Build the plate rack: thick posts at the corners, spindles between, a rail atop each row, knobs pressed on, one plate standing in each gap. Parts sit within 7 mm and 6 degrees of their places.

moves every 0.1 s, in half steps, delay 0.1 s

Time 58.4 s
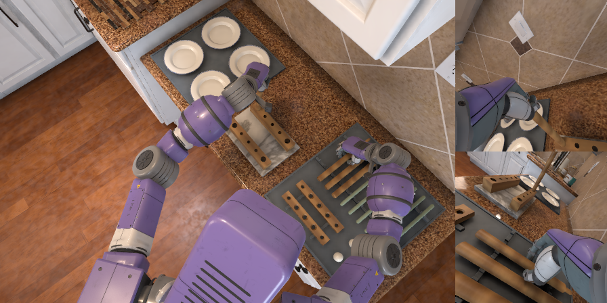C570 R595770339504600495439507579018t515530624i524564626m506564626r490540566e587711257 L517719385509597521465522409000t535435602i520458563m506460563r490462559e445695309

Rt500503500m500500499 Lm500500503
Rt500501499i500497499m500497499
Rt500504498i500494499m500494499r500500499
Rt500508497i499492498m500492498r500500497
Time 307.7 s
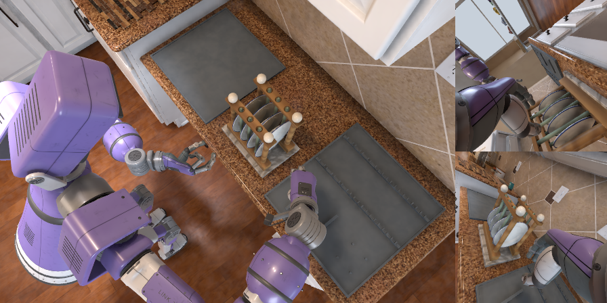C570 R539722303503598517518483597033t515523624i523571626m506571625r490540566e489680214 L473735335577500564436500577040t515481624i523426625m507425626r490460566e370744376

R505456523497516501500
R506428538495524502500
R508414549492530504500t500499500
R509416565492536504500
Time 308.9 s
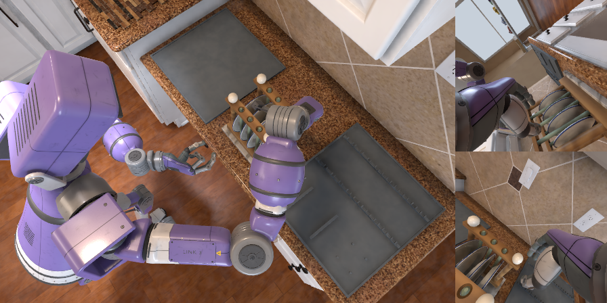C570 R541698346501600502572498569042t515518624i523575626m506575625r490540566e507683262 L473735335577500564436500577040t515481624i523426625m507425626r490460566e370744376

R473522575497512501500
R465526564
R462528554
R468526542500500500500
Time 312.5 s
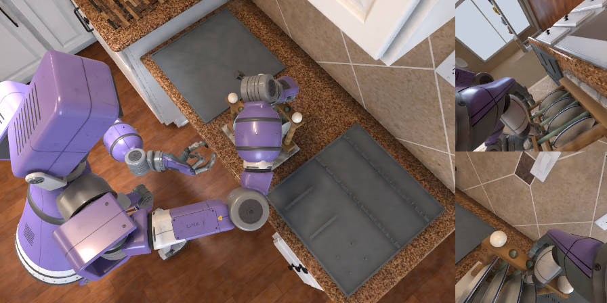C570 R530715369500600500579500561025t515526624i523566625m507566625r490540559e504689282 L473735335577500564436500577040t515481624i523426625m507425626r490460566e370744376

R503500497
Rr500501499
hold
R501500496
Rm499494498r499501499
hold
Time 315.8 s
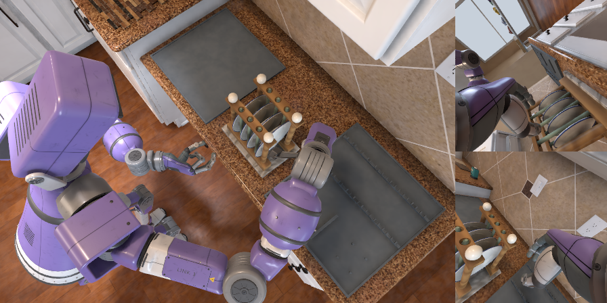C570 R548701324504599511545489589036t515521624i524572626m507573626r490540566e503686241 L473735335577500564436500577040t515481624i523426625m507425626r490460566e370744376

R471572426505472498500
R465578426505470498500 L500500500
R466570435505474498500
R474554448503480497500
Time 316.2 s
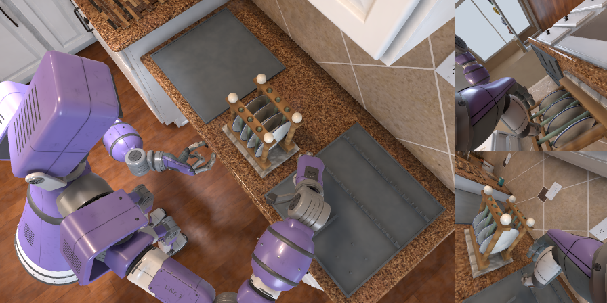C570 R542716309504599515525484596036t515521624i524573626m507573626r490540566e494684222 L473735335577500564436500577040t515481624i523426625m507425626r490460566e370744376

R485534469503488499500
R493516489
hold
R500500500
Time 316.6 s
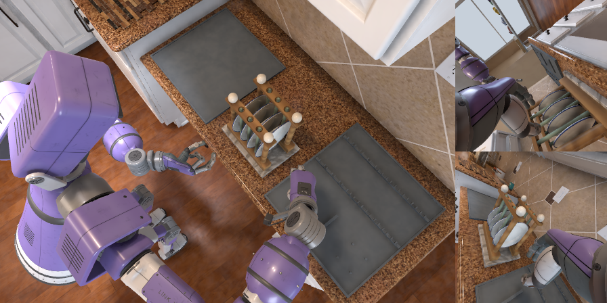C570 R539722303503598517518482597036t515521624i524572626m507573626r490540566e489680214 L473735335577500564436500577040t515481624i523426625m507425626r490460566e370744376

hold
Lt500493500i500506500m500506500
Lt500488500i500511500m500512500
Lt500488500i500512500m500513500
Lt501494499i500503499m500503499
Lt502479493i499510497m499510496r500500498
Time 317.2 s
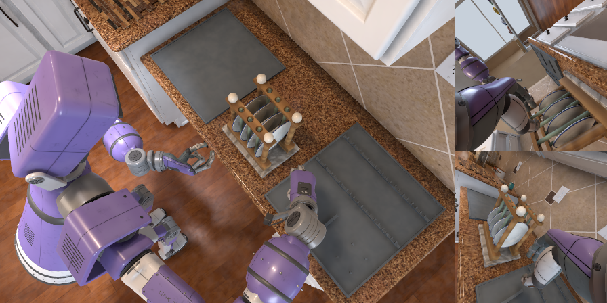C570 R539722303503598517518483597036t515521624i524572626m507573626r490540566e489680214 L473735335577500564436500577020t515471624i523435626m507436626r490460566e370744376

Lt500498500i500502500m500502500r501500500
Lt501490497i499507499m499508498r500500499
Lt499509504i501497502m500498502r500500501
L509504503t500495499i500503499m500504499r499500500
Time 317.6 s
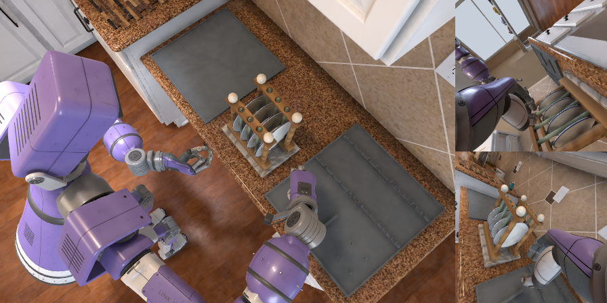C570 R539722303503598517518483597036t515521624i524572626m507573626r490540566e489680214 L473735335577500564436500577005t516461622i523441625m506441624r490460565e370744376

L522510510498498499500t499507502i501497501m501496501r500500501
L542520519496496499500m500497501
L561530526497496497500
L572536530497494497500e540500489
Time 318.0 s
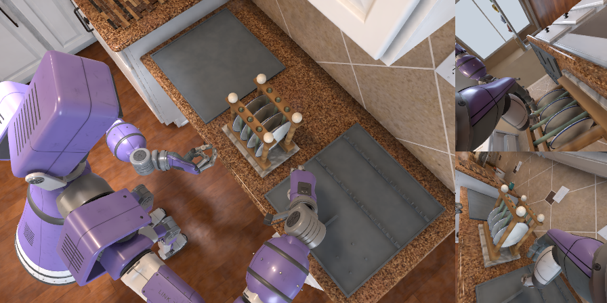C570 R539722303503598517518483597036t515521624i524573626m507573626r490540566e489680214 L478737337576500565435501576009t515464624i524440625m506440625r490460566e372744375

L578536532495494496500
L570530531496496499500
L553520529498498499500
L541510527498498499500
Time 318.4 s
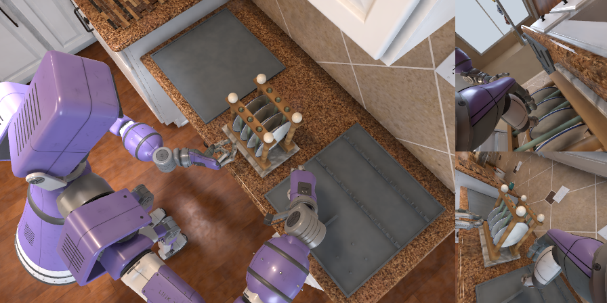C570 R539722303503598517518483597036t515521624i524572626m507573626r490540566e489680214 L493745344573500568432505573012t515467624i524439625m506439625r490460566e381744372

L530504523
L522502521
L517500517
L511500510
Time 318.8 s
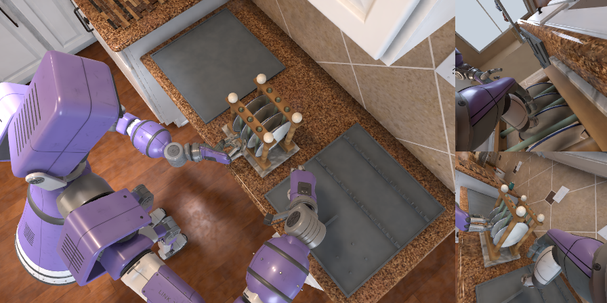C570 R539722303503598517518483597036t515521624i524572626m507573626r490540566e489680214 L500746349573500569431505573012t515467624i524439625m506439625r490460566e385743372

hold
hold
Lt500498500i500503500m500503500
Lt500496500i500505500m500505500
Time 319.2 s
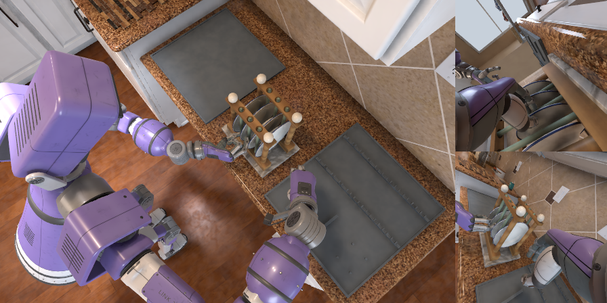C570 R539722303503598517518483597036t515521624i524572626m507573626r490540566e489680214 L502746350573500569431505573012t515467624i524439625m506439625r490460566e386743372

Lt500496500i500505500m500505500
Lt500496500i500505500m500505500
L500500500t500496500i500505500m500505500
Lt500499500m500503500
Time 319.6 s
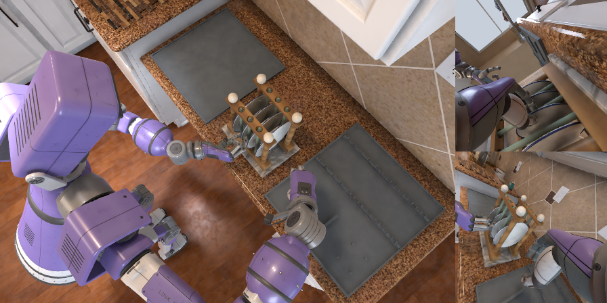C570 R539722303503598517518483597036t515521624i524572626m507573626r490540566e489680214 L502746350573500569431505573003t515463624i524445626m506445626r490460566e386743372

Lt502482493i498508496m500508495r500500498
Lt505465481i496516491m499515489r500500497
Lt508454470i494521487m498521485
Lt507457471r500500497
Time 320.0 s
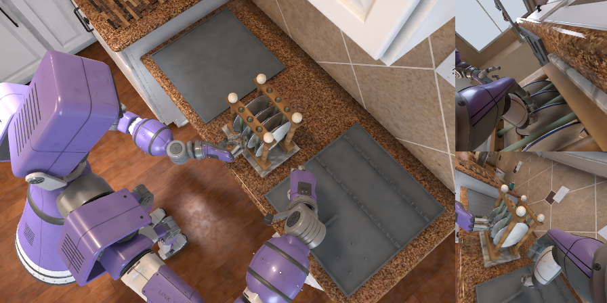C570 R539722303503598517518483597036t515521624i524572626m507573626r490540566e489680214 L502746351573500569431505573000t515461624i526448624m506447624r490460564e385743372

Lt507457471i492520489m499522486r500500497
Li493521489
Lt508458472i494522488r500500497
hold
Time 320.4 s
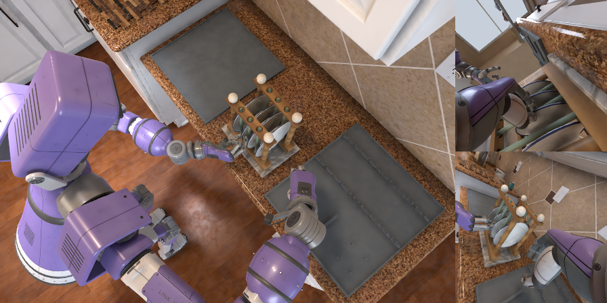C570 R539722303503598517518483597036t515521624i524572626m507573626r490540566e489680214 L502746351573500569431505573000t514459623i524447625m506446625r490460561e386743372

hold
Li495523487m498523485r500499498
L499498497
hold
Lr500499498
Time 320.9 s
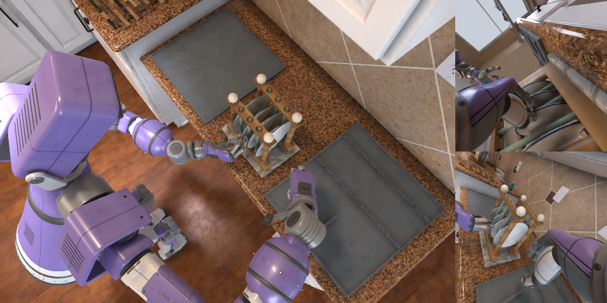C570 R539722303503598517518483597036t515521624i524572626m507573626r490540566e489680214 L502746351573500569431505573000t514459623i523447625m506446625r490459558e386743372

hold
hold
L500494500
L500488500
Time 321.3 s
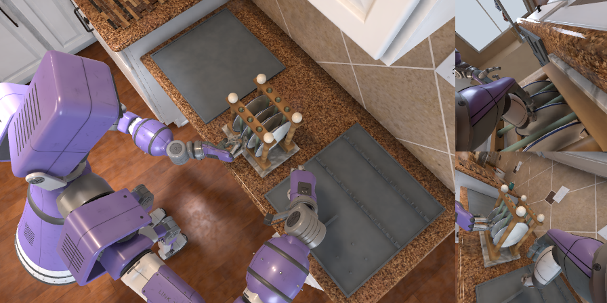C570 R539722303503598517518483597036t515521624i524572626m507573626r490540566e489680214 L502746350573500569431505573000t514459623i523447625m507446625r490458556e385743372

L502488501500494500500e509496499
L502494501500488500500e513502488
L501504503501486498500
L499514502501488498500
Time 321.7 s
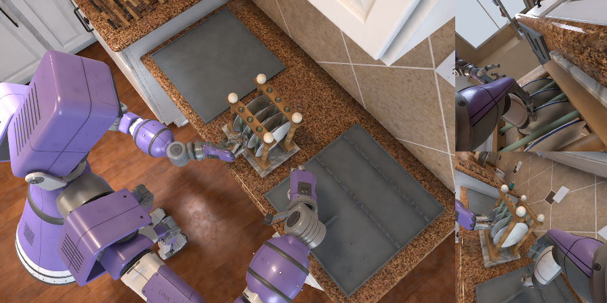C570 R539722303503598517518483597036t515521624i524572626m507573626r490540566e489680214 L502744351569501572428505569000t515459623i523447625m507446625r490458556e387742372

L499514502
L500512500
L500508500
hold
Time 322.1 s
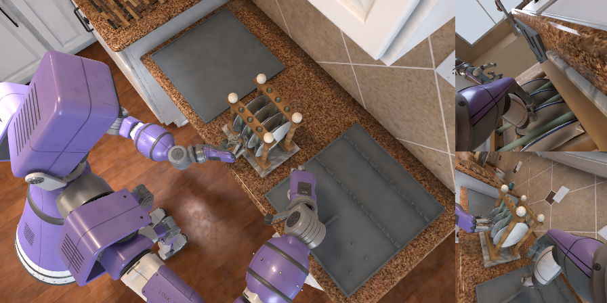C570 R539722303503598517518483597036t515521624i524572626m507573626r490540566e489680214 L502747351566500575425506566000t515459623i523447625m507447625r490458556e387744368

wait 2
Lt503477490i498512495m499512494
Lt499500500i500501500m500501500
Lt500501500i500499500m499499500
Lt500501500i499498500m499498500
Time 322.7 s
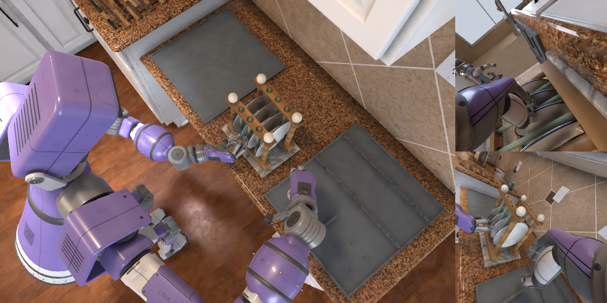C570 R539722303503598517518483597036t515521624i524572626m507573626r490540566e489680214 L502747351566500575425506566000t515461624i524447625m508447625r490458556e387744368

Lt500501499i499498499m500498499
Lt500501499i500498499m500497499
Lt501502500i500498500
Lm500498500
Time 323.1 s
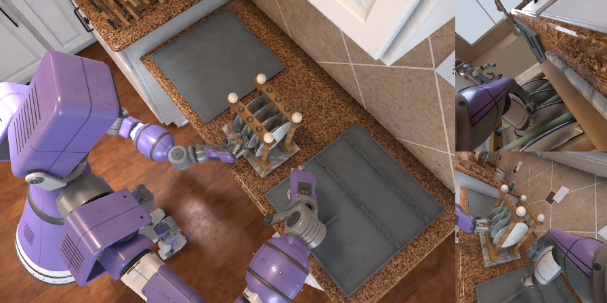C570 R539722303503598517518483597036t515521624i524572626m507573626r490540566e489680214 L502747351566500575425506566004t514463623i523444624m507444624r490458556e387744368

Lt500501500
hold
Li500501500
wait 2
L494500494
L486500485
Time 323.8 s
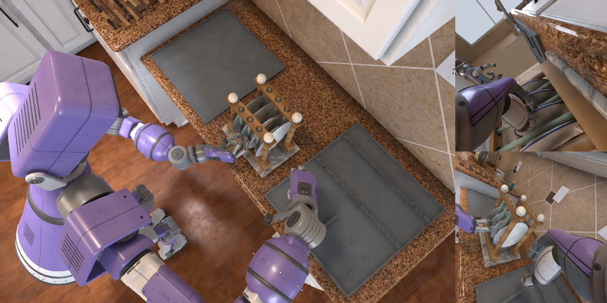C570 R539722303503598517518483597036t515521624i524572626m507573626r490540566e489680214 L502747351566500575425506566006t515464623i523443625m507442624r490458556e387744368

L478500473t500500501i500499500r500501504
L470500466t500505501i500494500m500495501r500502506
L458492464502502501500t500511501i501488500m500489501r500502508e477508498
L448482467501506503500t500515501i501484501m499485501e471502511
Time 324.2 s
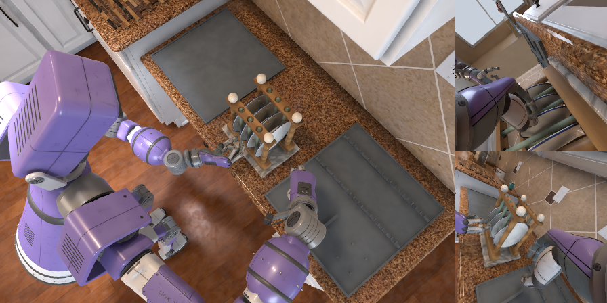C570 R539722303503598517518483597036t515521624i524572626m507573626r490540566e489680214 L497747346566500575425506566009t515465624i523442625m507441624r490459559e385746366

L440472472503510503500r500500504e462498523
L435466475503514503500e458496530
L432464476503514503500i500498500m500498500e457492531
L434464477503514503500e460490528
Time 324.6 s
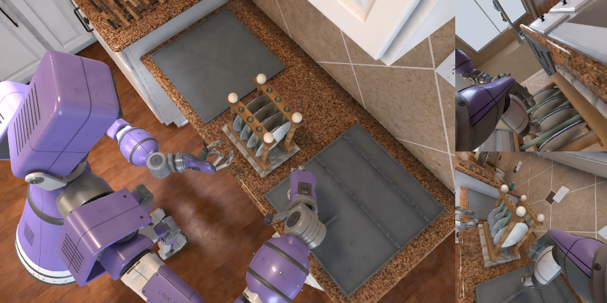C570 R539722303503598517518483597036t515521624i524572626m507573626r490540566e489680214 L485742339571500570430503571038t514479625i524426626m506426626r490460565e377746370

L449472482504510501500e471492522
L464480487504506501500
L483490494502504501500
hold
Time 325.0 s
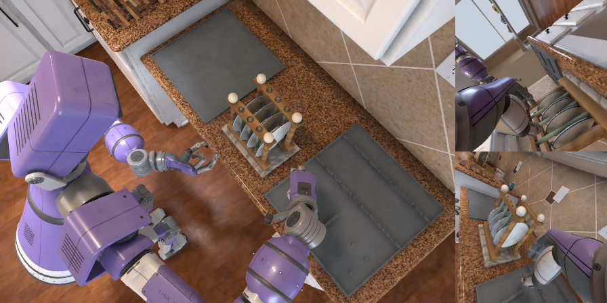C570 R539722303503598517518483597036t515521624i524572626m507573626r490540566e489680214 L474736335577500564436500577039t514480625i524426626m506426625r490460566e371744375

hold
hold
L500500500
Lt501495500i500504500m500503500
Lt501490500i500510500m500509500
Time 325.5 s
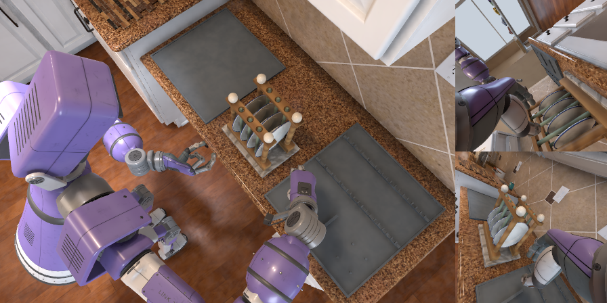C570 R539722303503598517518483597036t515521624i524572626m507573626r490540566e489680214 L474735335577500564436500577039t514480625i524426626m506426625r490460566e370744376

Lt501488500i500513500m500512500
Lt500493499i499504499m500503499
Lt502478493i498511497m500510496r500500498
Lt500498500i500502500m500503500r500500501
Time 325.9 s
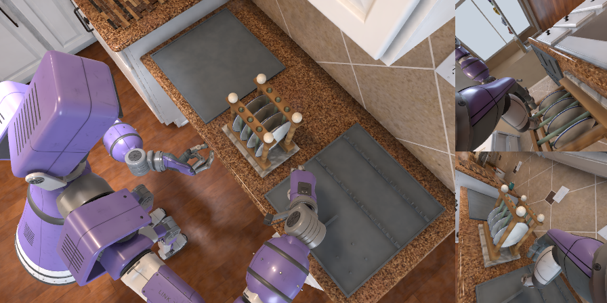C570 R539722303503598517518483597036t515521624i524572626m507573626r490540566e489680214 L474735335577500564436500577017t515468624i523437625m506435625r490460566e370744376

Lt501487496i499509498m500508498r500500499
Lt499509503i501498501m500498502r500500501
L502500501m500499501
L514504503r500500501
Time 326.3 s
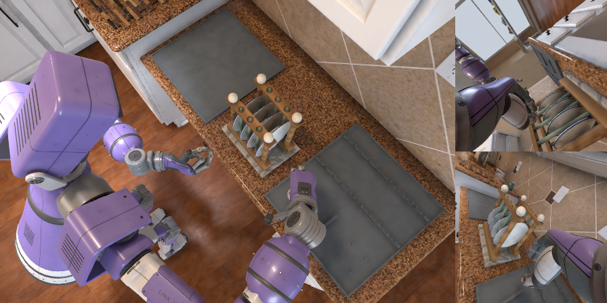C570 R539722303503598517518483597036t515521624i524572626m507573626r490540566e489680214 L474735335577500564436500577005t516461623i523442624m506440624r490460565e370744376

L529512502498498499500
L550520503t500501500
L566526504498498499500
L576528508499498497500
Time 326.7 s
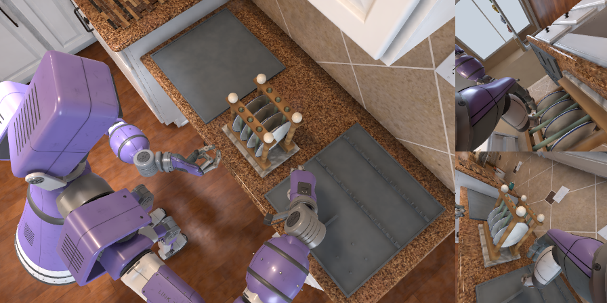C570 R539722303503598517518483597036t515521624i524572626m507573626r490540566e489680214 L481738336576500565435501576013t515467624i524440625m506439625r490460566e374745374

L576528508499498497500e550500478
L574530507498498499500e550496478
L567526509498498499500e547494481
L552516514
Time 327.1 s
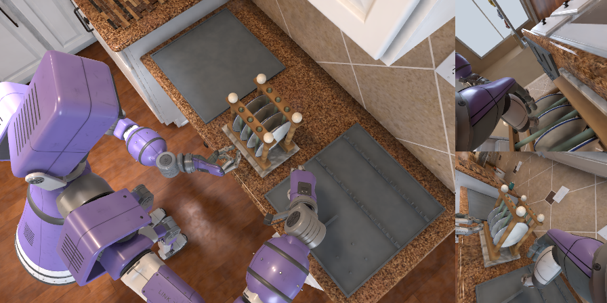C570 R539722303503598517518483597036t515521624i524572626m507573626r490540566e489680214 L497744337575500566434502575013t515467624i524440625m506439625r490460566e384745369

L536508517498500499500
L527502520
L522500521
L517500517
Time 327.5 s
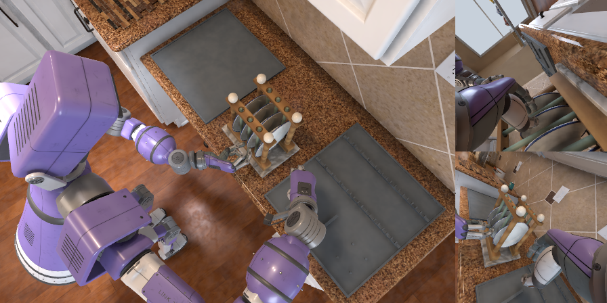C570 R539722303503598517518483597036t515521624i524572626m507573626r490540566e489680214 L505746341575500567434504575013t515467624i524440625m506439625r490460566e390744367

L513500511
hold
hold
L500500500
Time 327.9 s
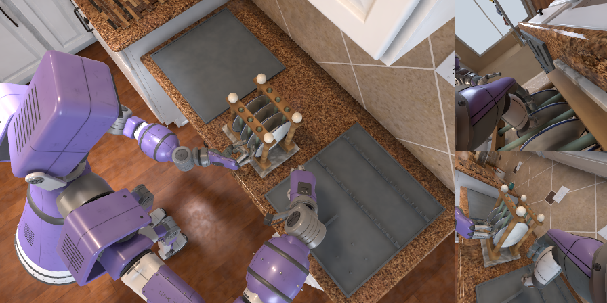C570 R539722303503598517518483597036t515521624i524572626m507573626r490540566e489680214 L507746343575500566434504575013t515467624i524440625m506439625r490460566e391743368

Lt500495500i500505500m500505500
hold
Li500505500m500505500
Lt500496500i500505500m500505500
Lt500498500i500505500m500505500
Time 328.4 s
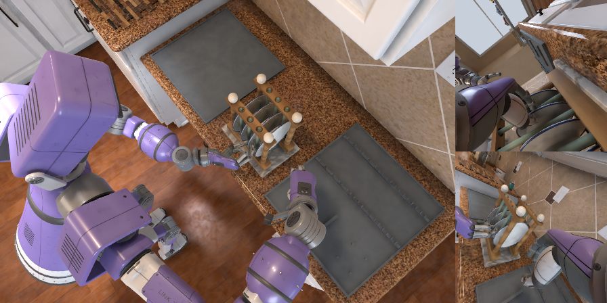C570 R539722303503598517518483597036t515521624i524572626m507573626r490540566e489680214 L507746343575500566434504575004t515463624i524445625m506444625r490460566e391743368

Lt500499500i500501500m500501500
Lt502480492i498508496m499508495r500500499
Lt505463480i496516491m498515489r500500497
Lt507454469i494522487m498522485
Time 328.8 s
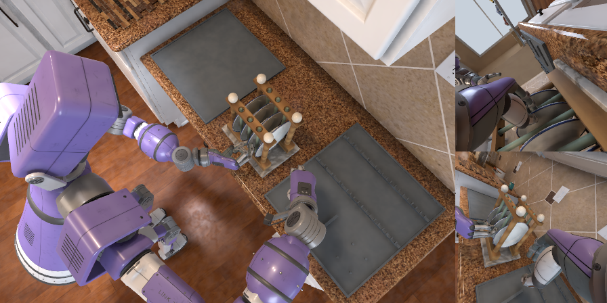C570 R539722303503598517518483597036t515521624i524572626m507573626r490540566e489680214 L507746343575500566434504575000t515461624i524447625m506446625r490460565e391743368

Lt507456471i493521488r500500497
Lt507456470i490521489m496522486r500500497
Lt508457471i493523488
Lr500500497
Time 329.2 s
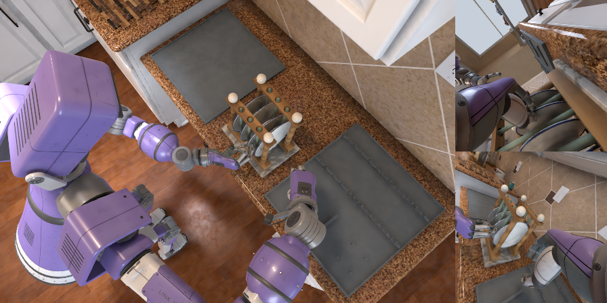C570 R539722303503598517518483597036t515521624i524572626m507573626r490540566e489680214 L507746343575500566434504575000t515459623i524447625m506446625r490460561e391743368

hold
Li494524487m498523485r500499497
L500496500
L500492500
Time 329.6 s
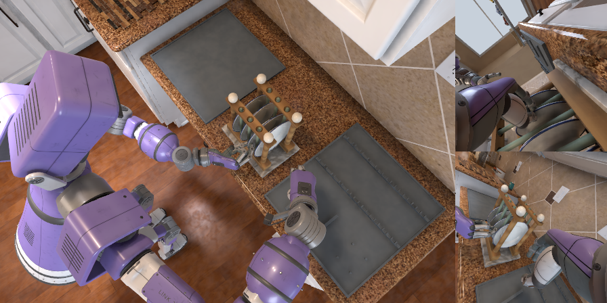C570 R539722303503598517518483597036t515521624i524572626m507573626r490540566e489680214 L507746343575500566434503575000t515459623i524447625m506446625r490459558e391743368

L500488500500498500500r500499498
L501484498502494501500
L506488496502486501500
L510498495502476501500
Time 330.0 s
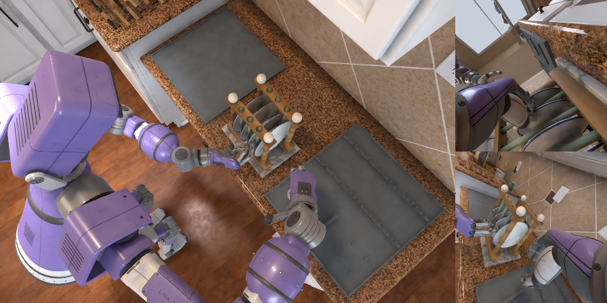C570 R539722303503598517518483597036t515521624i524572626m507573626r490540566e489680214 L507743343573500569431503573000t515459623i523447625m506446625r490458556e392742368

L508508496502476501500
L503514497502486501500
L501516498502494501500
L500512500
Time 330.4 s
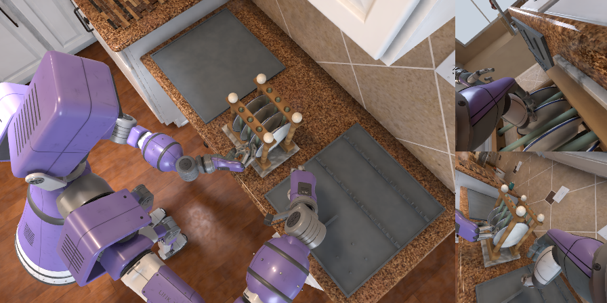C570 R539722303503598517518483597036t515521624i524572626m507573626r490540566e489680214 L508745343563500578422502563000t515459623i523447625m506447625r490458556e396744360

hold
hold
L501504503
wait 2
Lt504476489i497513494m499512494r500499500
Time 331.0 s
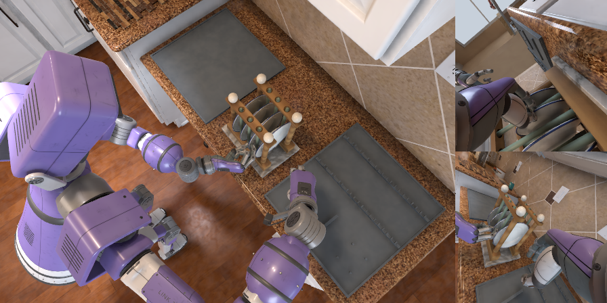C570 R539722303503598517518483597036t515521624i524572626m507573626r490540566e489680214 L508746342563500578422502563000t515460623i523447625m506447625r490458556e396744359

Lt500500499i500501500m500501500r500501500
Lt500501500i500499500m500499500r500501500
Lt500501500i500498500m501498500r500501500
Lt501500500i500498500m500497500r500499500
Lt501501500i500497500m500497500
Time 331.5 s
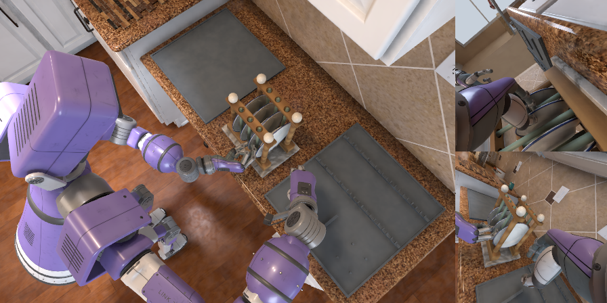C570 R539722303503598517518483597036t515521624i524572626m507573626r490540566e489680214 L508746343563500578422501563003t514463624i523445625m506445625r490459556e396745359

Li500497500m500497500
Lt500501500i500498500m500496500
hold
Lm500496501
hold
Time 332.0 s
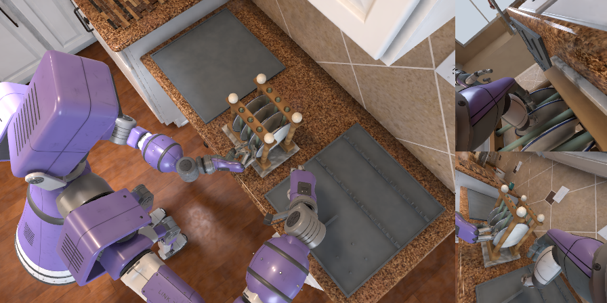C570 R539722303503598517518483597036t515521624i524572626m507573626r490540566e489680214 L508746343563500578422501563006t515464624i524442625m506444624r490458556e395744359

Lm500497501
hold
L498500495e504498501
L490500486
L481500476
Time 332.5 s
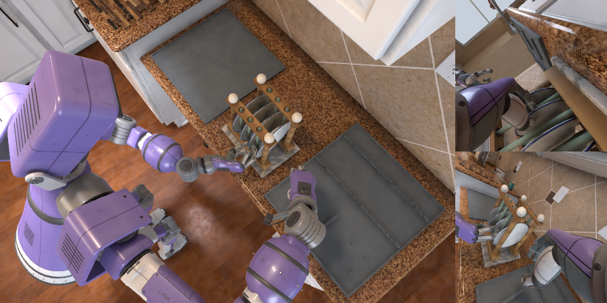C570 R539722303503598517518483597036t515521624i524572626m507573626r490540566e489680214 L508746342563500578422501563007t515464624i524442625m506442624r490458556e396744359

L470500466m500500501r500501502
L457494466500502500500t500507500i500493500m500495500r500501505
L440484477500508500500t500513500i500487500m500490500r500502506
L427476489499512502500t500515501i500485500m500486500r500502506e447504541
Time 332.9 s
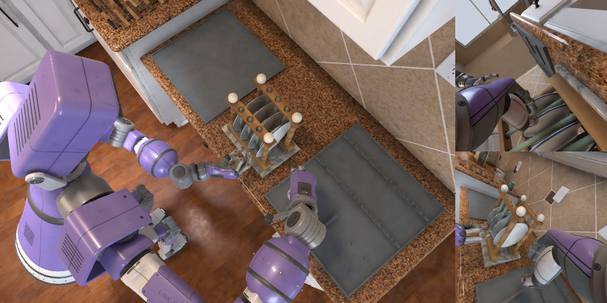C570 R539722303503598517518483597036t515521624i524572626m507573626r490540566e489680214 L502746336563500577423501563010t515465624i524441625m506439625r490458558e392747357

L422472500502514501500r500501505
L420470504502516501500
L416468502502518501500
L425468501500514500500t500501500r500500501
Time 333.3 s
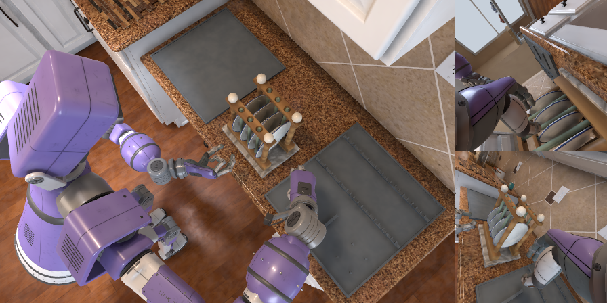C570 R539722303503598517518483597036t515521624i524572626m507573626r490540566e489680214 L486740335571500570430500571038t515480625i524426625m506426625r490460565e380747367

L444476503500510500500
L467486503500506500500
L485494501
hold
